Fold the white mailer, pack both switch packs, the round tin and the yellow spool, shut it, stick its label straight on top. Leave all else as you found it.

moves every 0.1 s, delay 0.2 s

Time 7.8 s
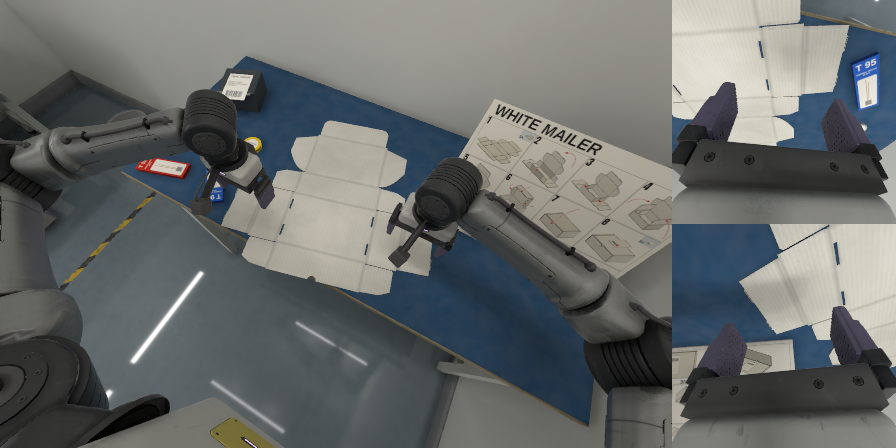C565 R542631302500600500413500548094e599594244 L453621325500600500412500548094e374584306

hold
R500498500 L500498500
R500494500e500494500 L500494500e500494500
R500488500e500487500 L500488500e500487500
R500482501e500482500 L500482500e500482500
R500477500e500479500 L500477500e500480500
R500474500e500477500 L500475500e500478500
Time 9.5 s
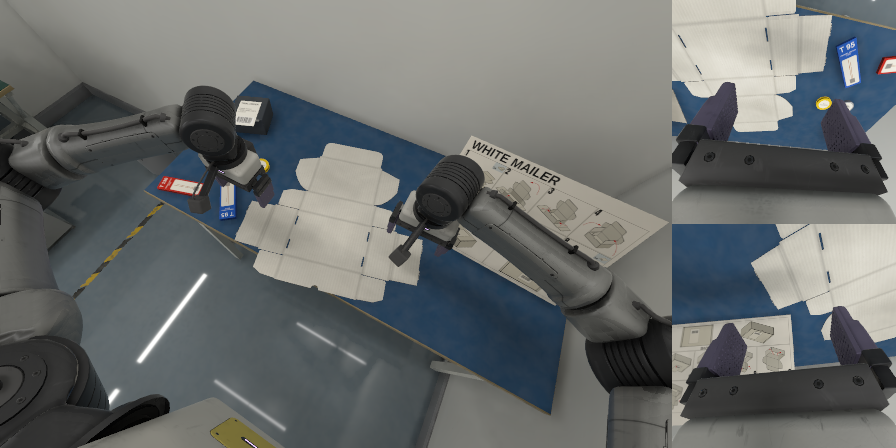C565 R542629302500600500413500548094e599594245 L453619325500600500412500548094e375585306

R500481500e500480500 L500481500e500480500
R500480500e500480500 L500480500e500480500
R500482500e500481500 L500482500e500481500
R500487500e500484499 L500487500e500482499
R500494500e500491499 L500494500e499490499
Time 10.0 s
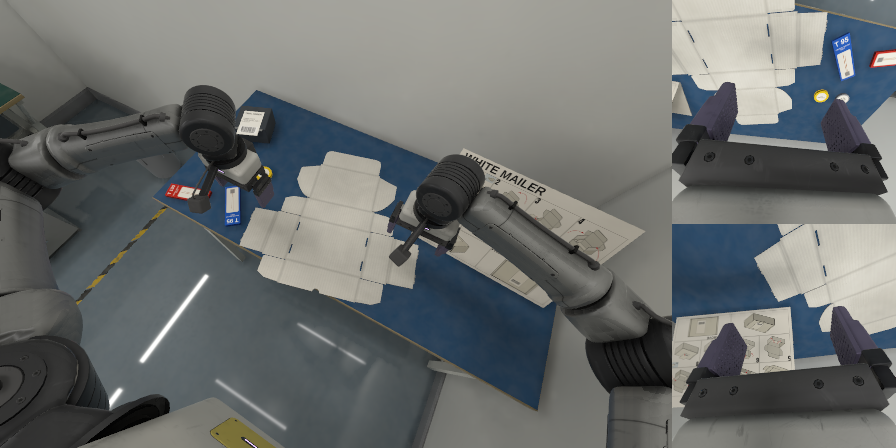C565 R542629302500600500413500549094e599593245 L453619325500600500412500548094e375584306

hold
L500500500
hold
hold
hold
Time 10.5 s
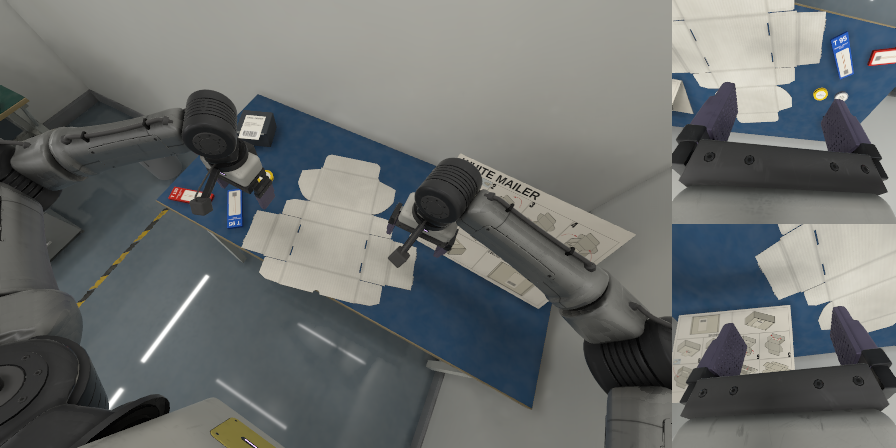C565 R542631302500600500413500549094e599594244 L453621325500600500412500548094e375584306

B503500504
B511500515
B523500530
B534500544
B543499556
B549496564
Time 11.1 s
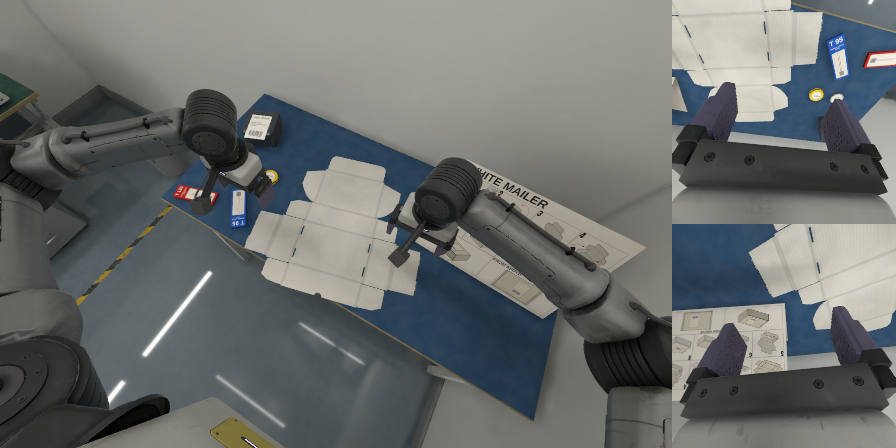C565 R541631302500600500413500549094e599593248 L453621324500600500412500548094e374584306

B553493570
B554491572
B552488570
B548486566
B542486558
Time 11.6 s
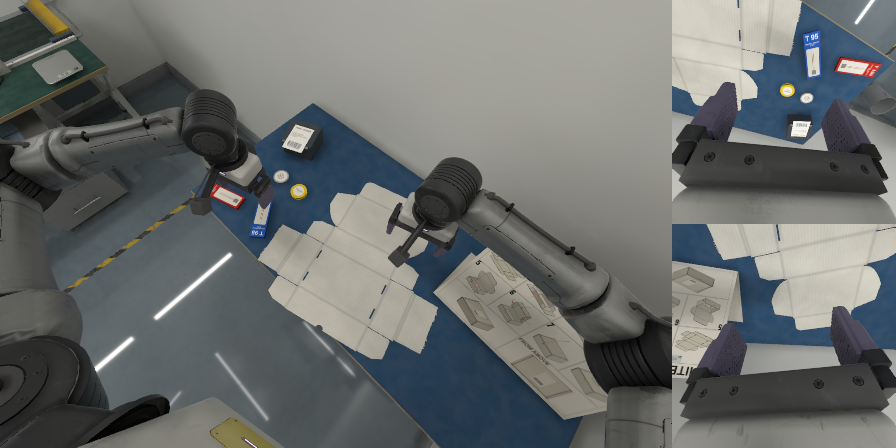C565 R542630302500600500413500549094e599593244 L454621325500600500412500548094e374584306

B533487547
B523490534
B513494520
hold
hold
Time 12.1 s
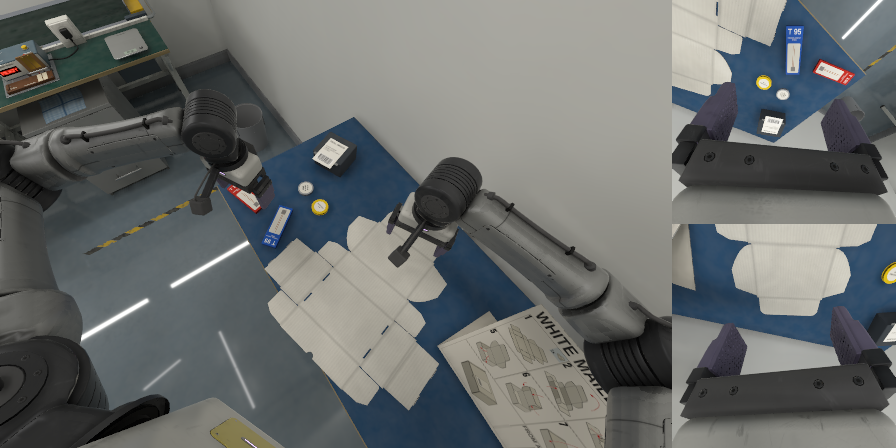C565 R542630302500600500413500548094e598593244 L454621325500600500412500548094e374584306

hold
hold
hold
hold
hold
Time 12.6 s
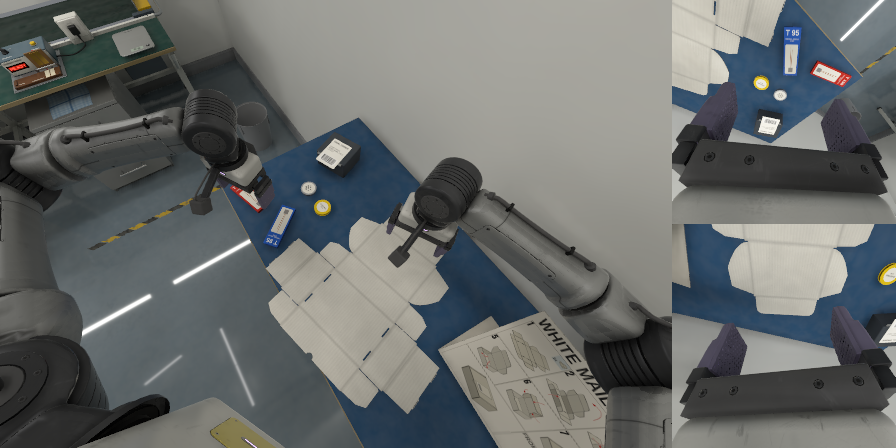C565 R541630302500600500413500548094e599593244 L453621325500600500412500548094e375584306

R503510493500501500460 L505511500500501500460
R507521485500502499460 L511524501500502501460
R511531477499503499460 L517536500501503501460
R513536474499504499500 L519542501501504501460
R513539472499505499460 L520545502501505501460
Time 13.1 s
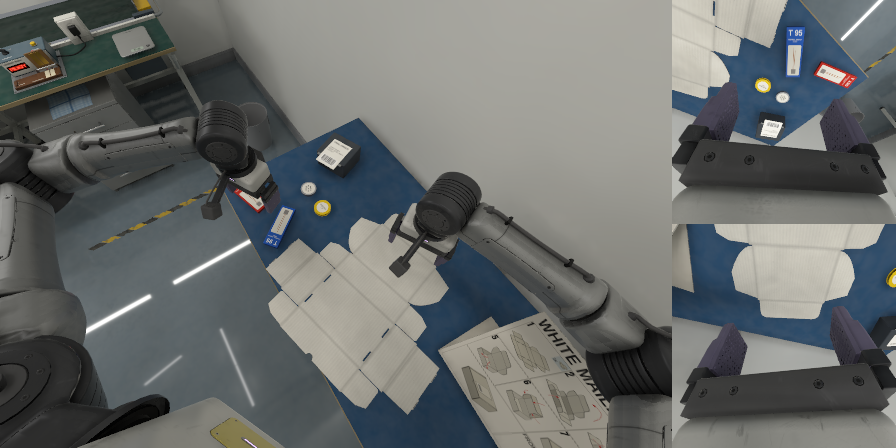C565 R543636298501600500414501550089e600596242 L457628325499600500413499550087e377587307

R513540472499504499460 L520545502501505501460
R514539472499504499460 L521545501501504501460
R514539472499504499460e510514474 L520545502502504501460
R513539472499504499460 L520545502502504501460
R513539472499504499461 L520544501501504501460
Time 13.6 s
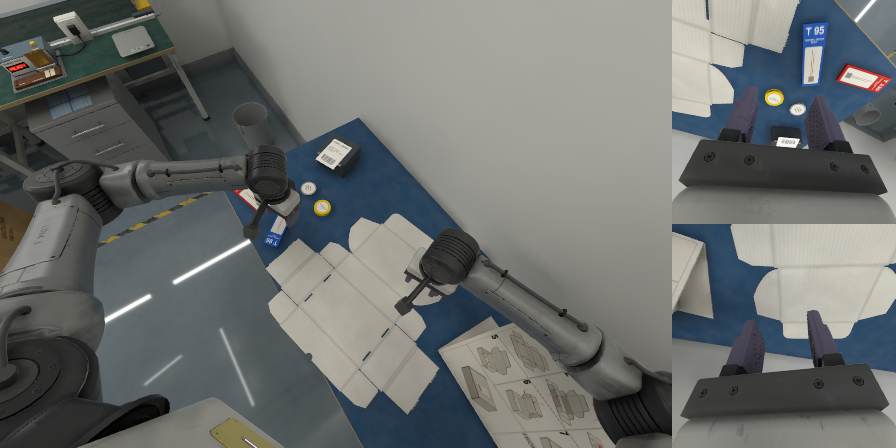C565 R551658283503600498418503557044e607607227 L468652326497600502418497557054e388601310

R513539472499505499500 L520544501501505501460
R513539472499505498500 L521545502501505501466e526521500
R513538472499504498500 L521544502501504501500e527520500
R514539472499504499500 L520544502502504501500e527521497
R513539473499504499500 L519545501501504501500e527521495
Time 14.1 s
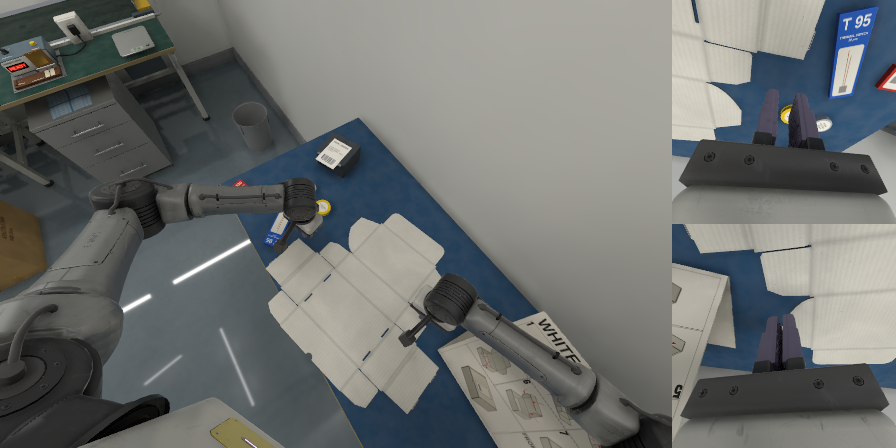C565 R558680267505600496423507564000e610615213 L479677327495600504423494564011e401614310

R512540475499504499500 L518544501501504501500
R507536484 L511538501
R503530493 L505531501
R500520500 L500521500
R499512501e497503504 L500511500
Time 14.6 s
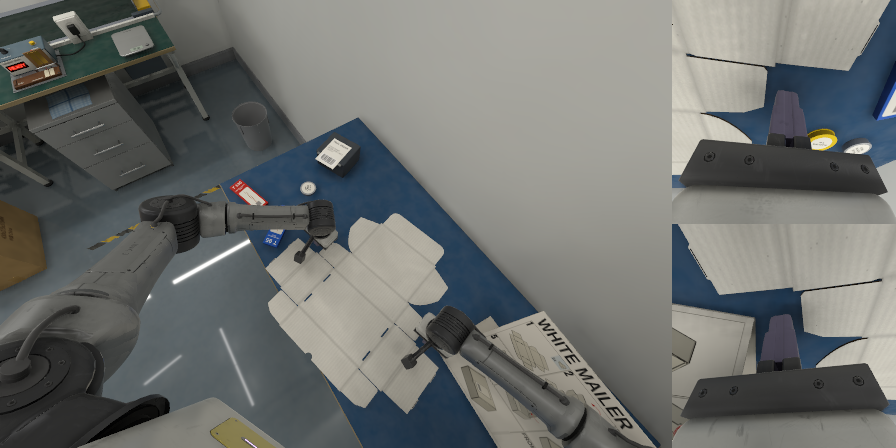C565 R564700255506600494427509568000e610622201 L487700328494600506427491568000e415625308

R500506501 L501506500
R500504501 L501505500
hold
R500504501
hold
hold
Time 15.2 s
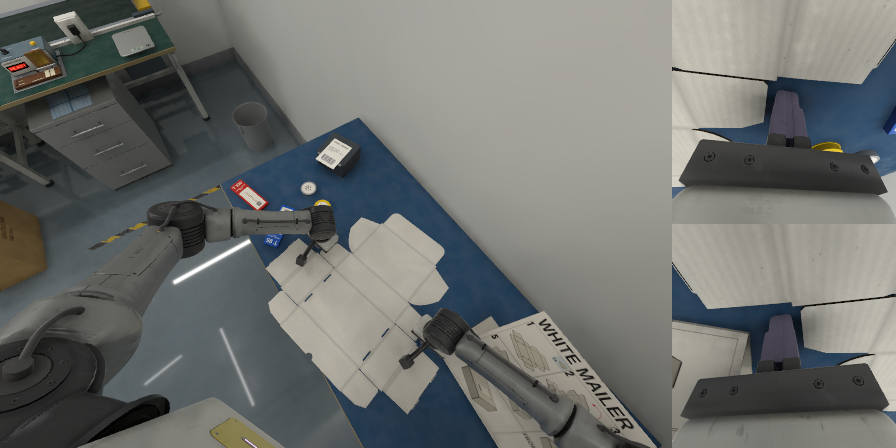C565 R564705256506600494427509568000e608624202 L487705327494600506427491568000e418627306

R500502502 L501502499
R499501503
R497501506 L504501496
R494501508 L506501494
R492501509 L508501493
R492500507 L507500493
R494497505 L505497495
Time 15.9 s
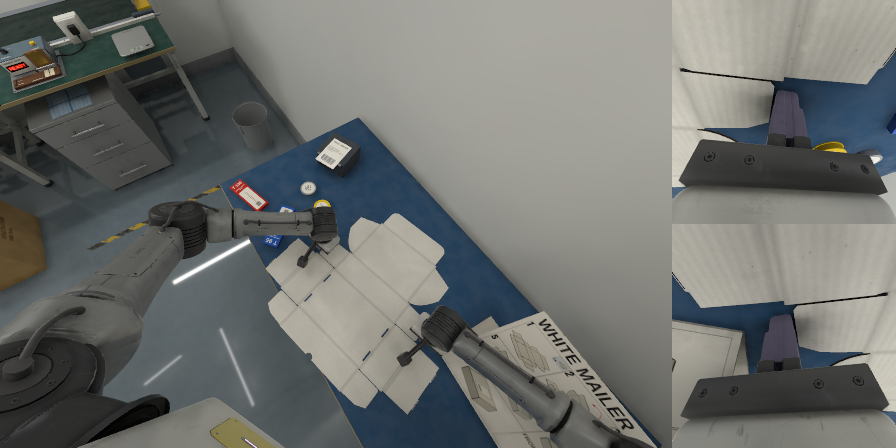C565 R562705257507600494427509568000e608624203 L489705326493600506427491568000e418628306

R494495503501500501500 L505495495499500499500
R493495497502502502500 L508495494499502498500
R490496489502505502500 L513498492498506498500
R487498481501510501500 L522499494498511498500
R485499479501513501500 L531500500498514498500
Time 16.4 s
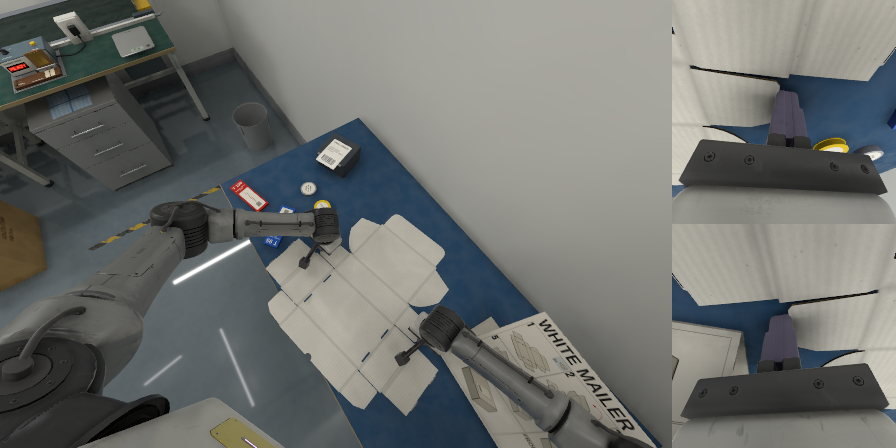C565 R561703256507600494429509570000e607624203 L490703325493599507429490569000e419628306

R486499488502514502500 L536499510499515498500
R490498500502513502500 L535499516499514499500e535495506
R492498508501510502500 L529499516499510499500e530494505
R494496512502506501500 L521497511498506498500
R493485511504503502500 L513487500496504497500
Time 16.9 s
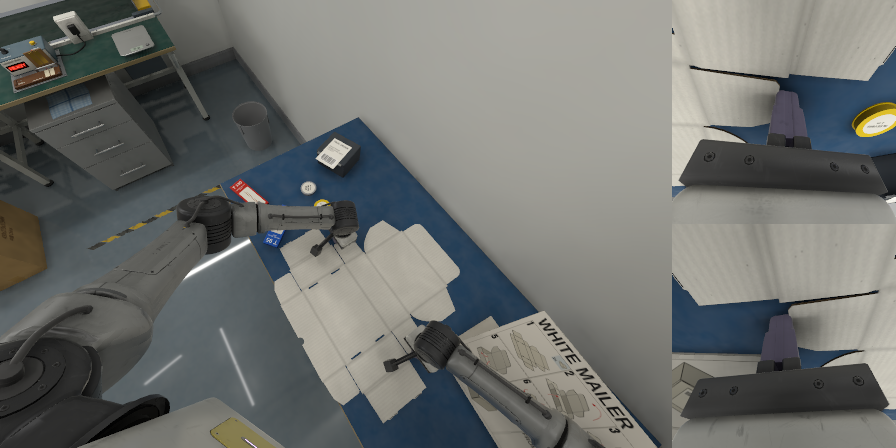C565 R556704248505600492447510584000e607628197 L504703332494599508447490584000e432627308

R492474513506501504500e507491503 L510476489494502496500
R489469520509500506500e507490505 L512471481492500495500
R486471525511500506500e504493506 L515473475490500494500
R482478533514500508500 L519481468486500492500
R480488535515500509500 L521489465484500490500
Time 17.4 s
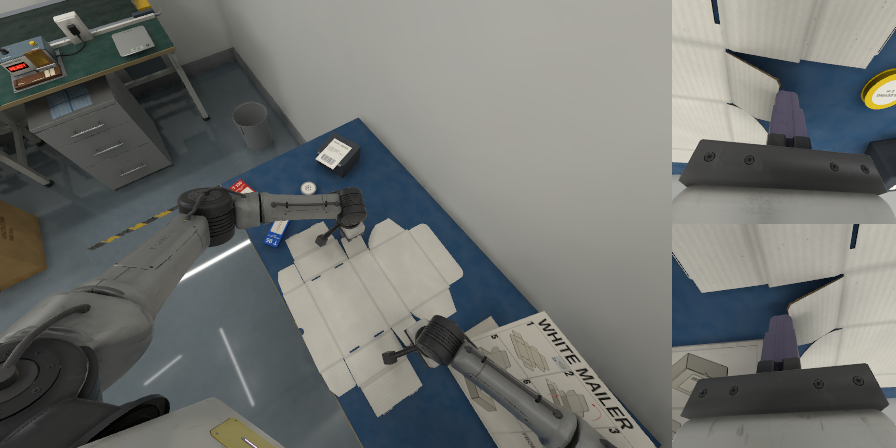C565 R553693253500600499451501587000e608625198 L509693331499600501450499587000e434623311

R482501532515500509500 L521500465484500490500
R485510527515500508500 L519510468485500491500
R487518524513500507500 L517519471487500492500
R488524521509500505500 L515520475490500494500
R491529516504500503500 L510522481495500497500
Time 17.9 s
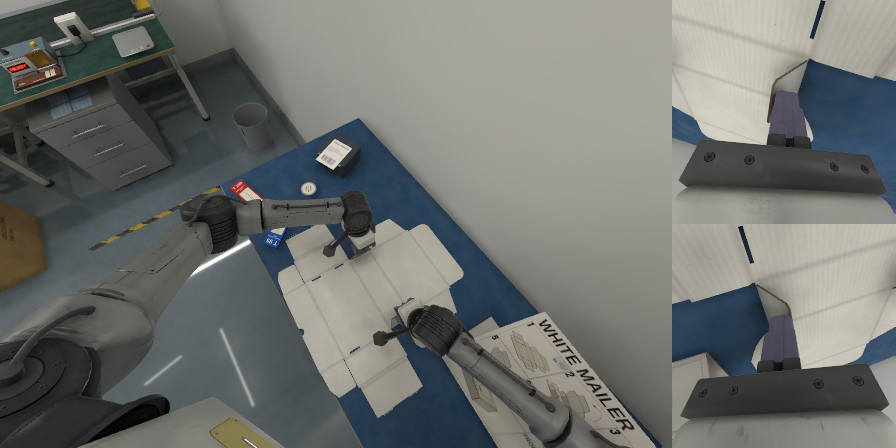C565 R543689271485595527453469583000e606627200 L519690315515595474452530583000e434627308

R492525513e486509510 L508523485
R495520509e490506509 L505519491
R498513505 L502514496
R499507501 L501507498
hold
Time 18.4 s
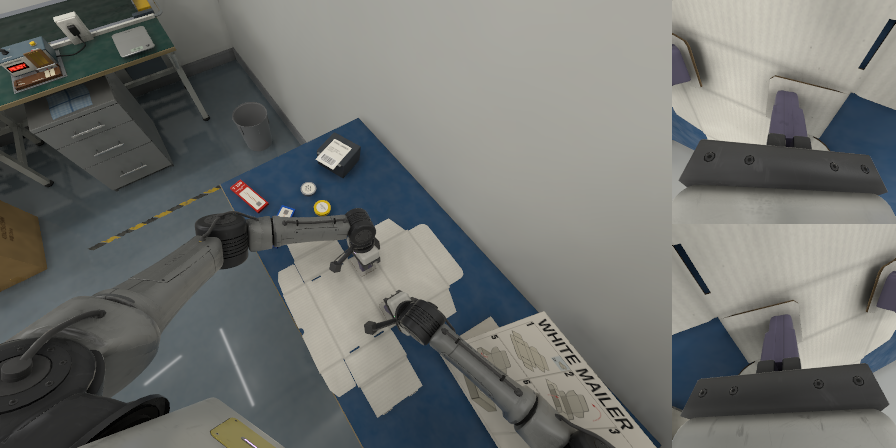C565 R539702278481593532454462580000e599634204 L523702306518593468454537581000e439633302

hold
R500502500
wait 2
R500490499499500499500 L499490500
R498477496498500498500 L496477500501500501500
R492471488496500498500 L485471501504500502500
R485474477494500497500 L472474501507500504500e469485513
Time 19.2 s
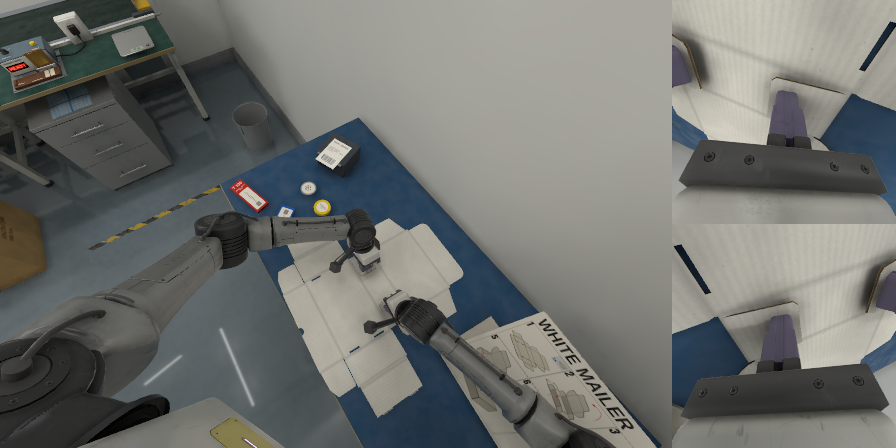C565 R539699278482593531454464581000e598634204 L523699306518593468454537581000e439633302

R477485467492500495500e498501502 L459485498508500505500
R473496460491500495500e492507501 L452495497509500505500
R473502457490500495500e488512498 L448503499509500505500
R475505455490500495500e487513495 L449505501508500505500
R478507455491500495500e487513493 L450507504508500505500
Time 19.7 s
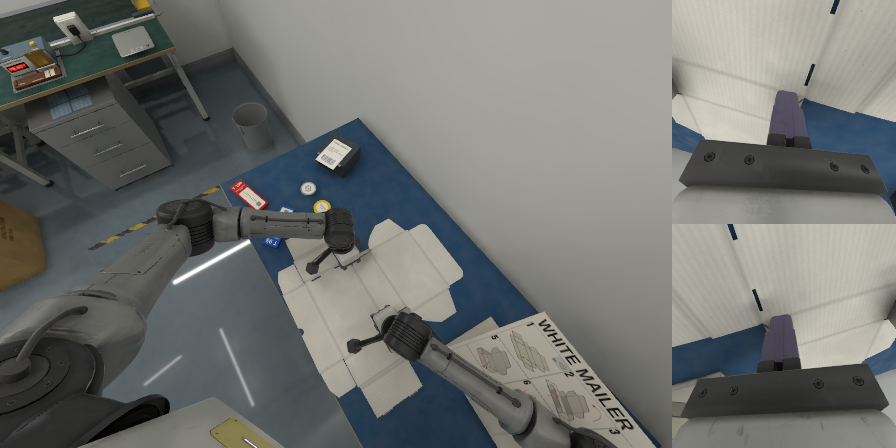C565 R529690262489598519451478585000e599633204 L504690306511598482452521585000e422627307

R481509454492500495500e487514490 L451509506508500505500
R482510454492500495500e486514489 L451510506508500505500
R481510454492500495500e485514488 L451509507508500505500
R481509455492500496500e484514487 L451510508508500505500
R483510457492500496500e485514487 L454511508507500505500
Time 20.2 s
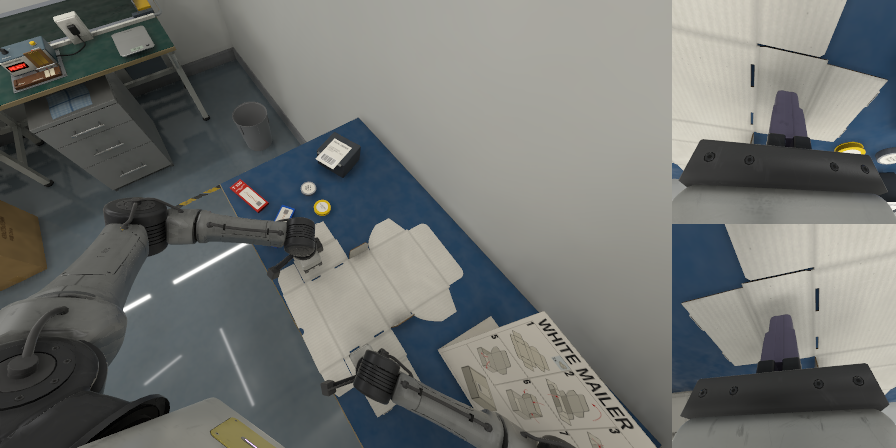C565 R518694237499600503450497587000e592641200 L477694309502600498450503587000e401622305

R489516467494500497500e488510489 L467516506505500503500
R495520481497500498500 L482520505503500502500
R499518495 L494518501
R498513502499500500500 L502513497
R496507506 L503507495
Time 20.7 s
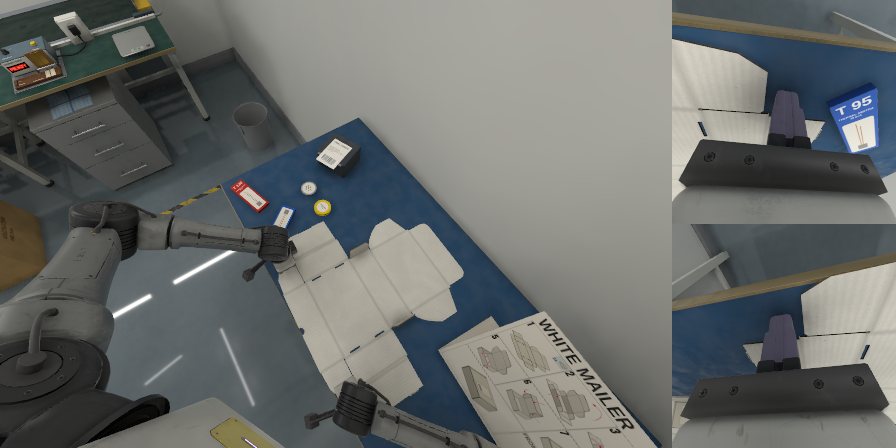C565 R511702220505600493451508587000e585647193 L459703312495600507450491586000e389618301

R496502507 L503502494
R496501509 L505501492
R495499509 L505500490
R496495507501500501500 L504495493499500499500
R497488506503500502500 L504489494498500498500
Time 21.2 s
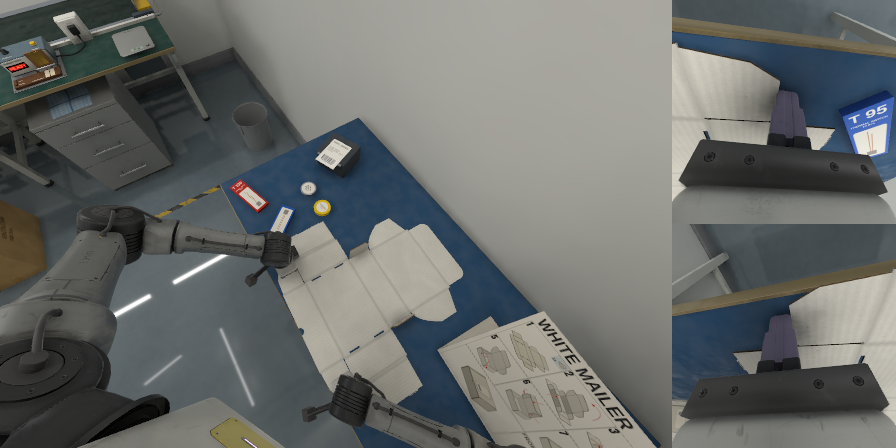C565 R510705223505600492451510587000e582648195 L460705309495600508450491586000e391620300

R496480509504500502500 L506482492496500498500
R494476513505500503500e503497509 L508477488495501497500
R490473519508500505500e502497512 L511474482492500495500
R487473526511500506500e499498513 L515474475489500493500
R483480532514500508500e496499512 L519481468487500492500
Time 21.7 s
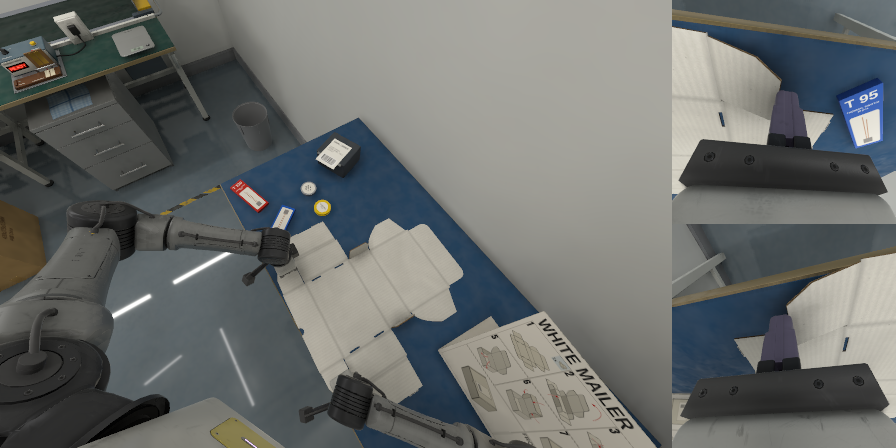C565 R508696225502600495451505587000e583648196 L462696307497600504450495587000e389618301

R481490535516500509500e495500510 L520489465485500491500
R483500532516500509500e495501506 L520500466484500490500
R485505527515500508500 L519510468485500491500
R487513524513500507500 L517518471487500492500
R487519523510500506500 L514520476490500494500
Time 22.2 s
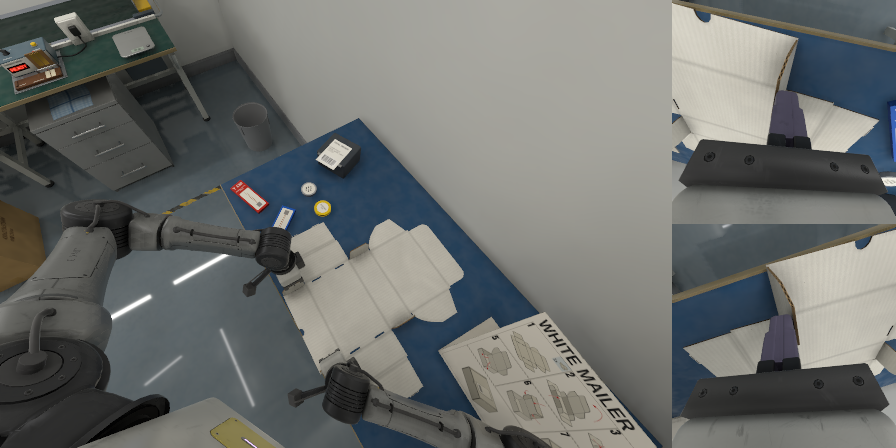C565 R500689240490598518452479585000e581647201 L470688293510598482451521585000e388617300

R489523519 L510523482494500497500
R492523513502500501500e491503506 L508523487
R495519508 L505519492
R498513505 L502513496
R499507502 L501507498
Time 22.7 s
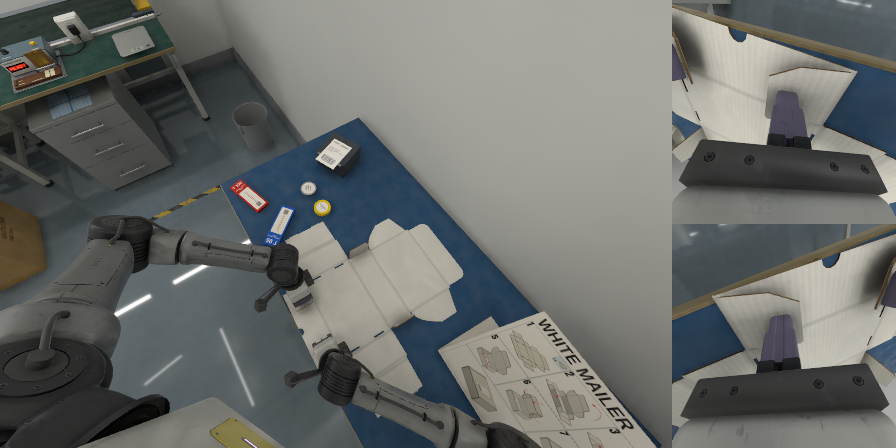C565 R493700251482593533454463581000e576649203 L477700281518593467454538580000e393625297

hold
hold
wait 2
R500489500499500500500 L500489500501500500500
R503476499498500499500 L500476503502500501500
R515470500496500498500e514490508 L507471515505500502500
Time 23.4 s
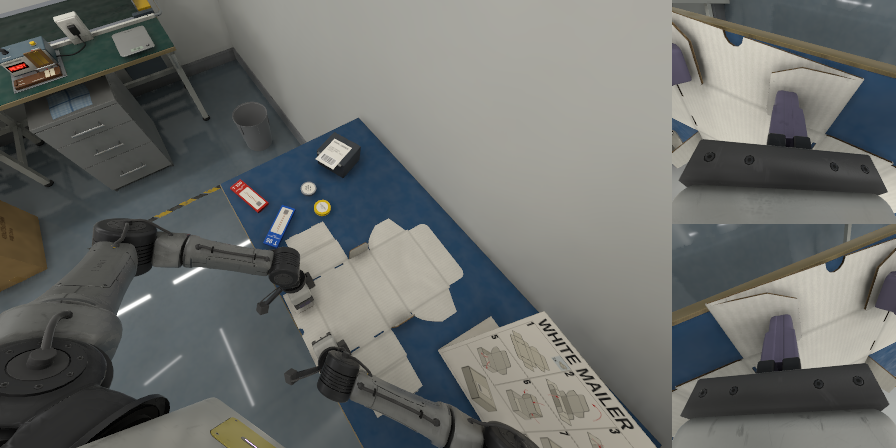C565 R493702252482593532454463581000e575650203 L477702280518593468454537580000e394627296

R530474501493500496500e523484509 L515474527507500504500
R545485501491500494500e529481505 L524484537509500505500
R551496498490500494500e532480498 L525496544510500506500
R549504486489500494500e531482489 L514503548510500506500
R544506475489500494500e528485482 L501506550510500506500
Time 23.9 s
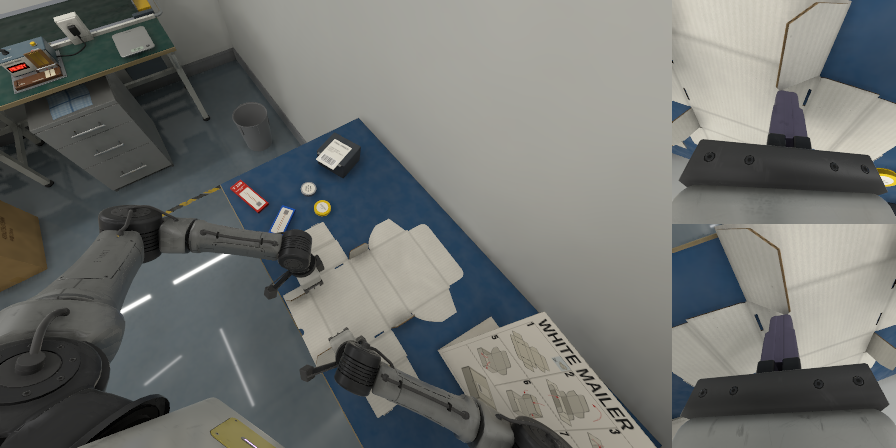C565 R507690252488597521452476584000e584644206 L484690293512597479452524584000e398624302

R536508465490500495500e525488477 L488508550510500506500
R532509459491500495500e522489473 L481509549510500505500
R531509456491500494500e519489471 L479508549509500505500
R531509457491500495500e518487472 L478508549509500505500
R531509458491500495500e518486472 L479508549509500505500
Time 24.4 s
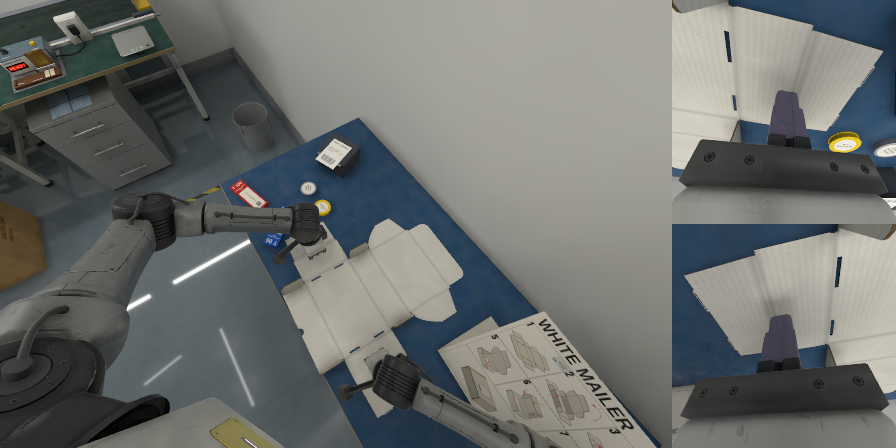C565 R529693235498600503451497587000e599636196 L481694320502600497450503587000e405621307

R530510459491500495500e515487473 L480510546509500505500
R522515469494500496500e508492480 L485515533507500503500
R512520482496500498500 L491520519504500502500
R504518494 L497519506
R499513502 L501513498
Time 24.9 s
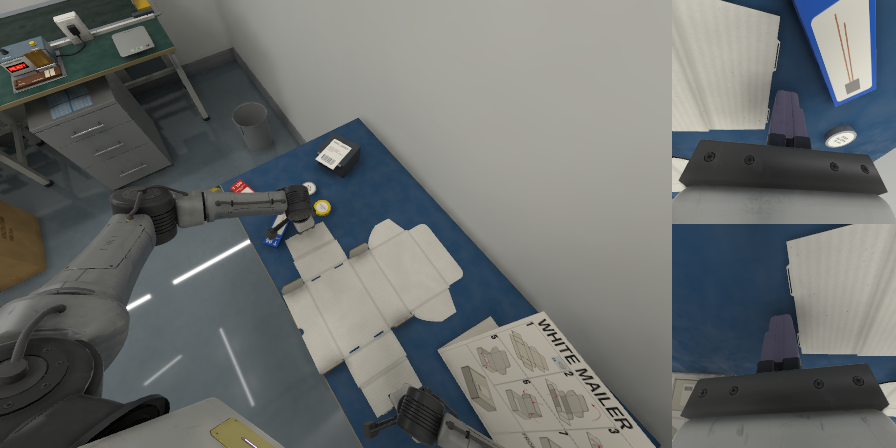C565 R543699216506599489451512586000e607629181 L472699342494599511451488586000e406618309

R496506506 L503506494
R495502508 L504502493
R495501509 L505501492
R495499510 L504499492
R496495507502500501500 L503495494498500499500
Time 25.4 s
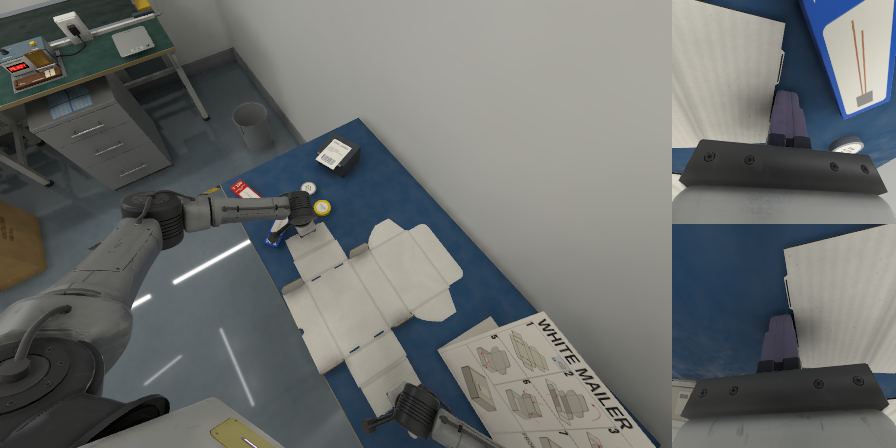C565 R543705216507599487451514586000e605632182 L472705341493599512451486586000e408621308

R497488507505500502500 L503489494496500498500
R496481508507500504500 L505482492494500496500
R494475512509500505500 L508477488492500495500e492489505
R491473517509500505500 L511475483491500495500
R489474521510500505500e505495507 L513476479490500494500
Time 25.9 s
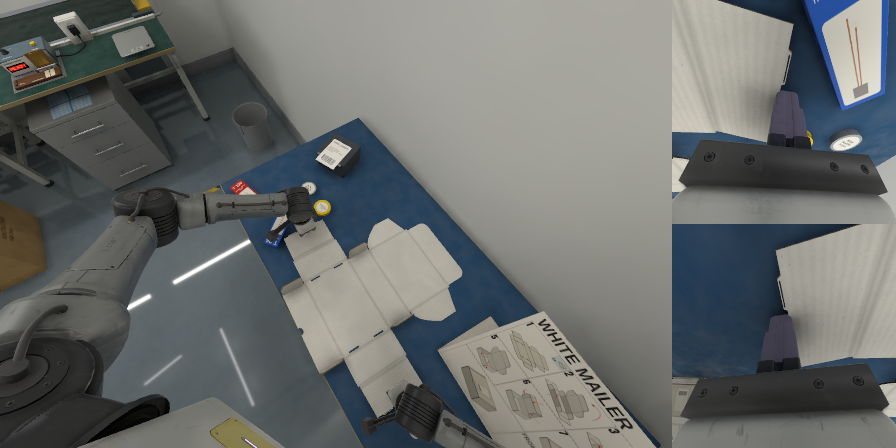C565 R542699218504600493451509587000e606631181 L473699340496600507450491586000e406619309

R485478527511500506500 L516479474490500494500
R484485529510500506500 L517485471490500494500
R483493530509500505500 L519493469491500494500
R484499529507500504500 L518500469492500495500
R485505527506500503500 L517505471494500496500
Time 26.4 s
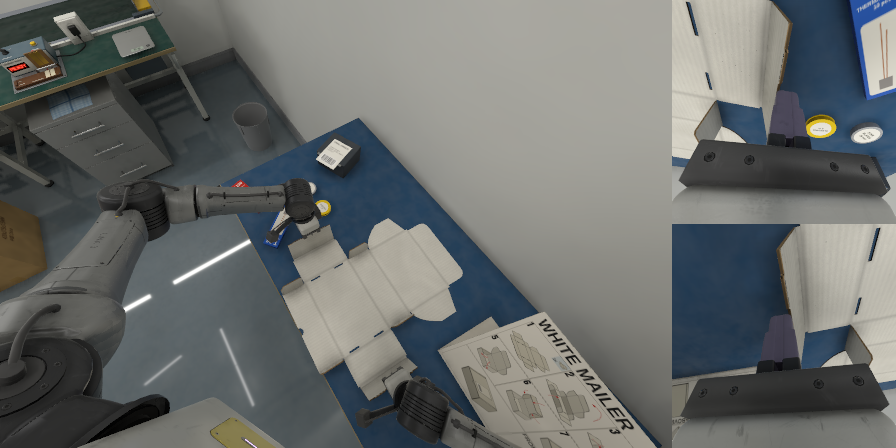C565 R535687230495599509451490586000e608629184 L479687328505600491450510586000e403615310

R487509523505500503500 L515509475495500497500
R491509516503500502500e493505511 L511510483497500498500
R494506511 L507507489498500499500
R497493507499500499500 L505493494501500500500
R496480507497498498540 L507480497504500502500
